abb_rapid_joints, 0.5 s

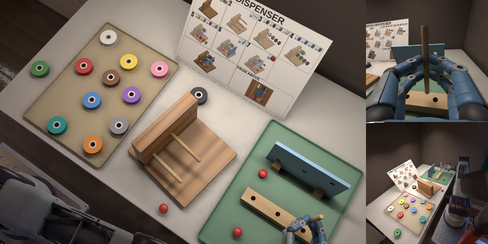R joints 79 67 66 88 87 -39, 687 -652 132, 98 17 -6, 17 -98 -7, 8, tips 18 -14 146, 18 10 146, -18 10 147, -18 -13 146. Torso joints 342. Base. Camera 413 -458 1124, 30 22 -93, 56 -83 -1
MoveAbsJ [79.0,66.8,66.0,88.4,86.9,-38.8], vmax, fine, tool0;
g_MoveTo 7.8;
Set_thumb [18.4,-13.5,146.3];
Set_index [18.4,10.3,146.2];
Set_middle [-18.4,10.4,146.5];
Set_ring [-18.4,-13.4,146.2];
Set_torso [341.8];
Set_base [0.0,0.0,0.0];

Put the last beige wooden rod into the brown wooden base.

MoveAbsJ [75.7,50.6,93.3,94.3,68.5,-36.2], vmax, fine, tool0;
g_MoveTo 0.0;
Set_thumb [18.4,-8.9,144.7];
Set_index [18.4,2.6,143.4];
Set_middle [-18.4,2.3,143.4];
Set_ring [-18.4,-6.0,143.6];
Set_base [0.0,0.3,0.0];
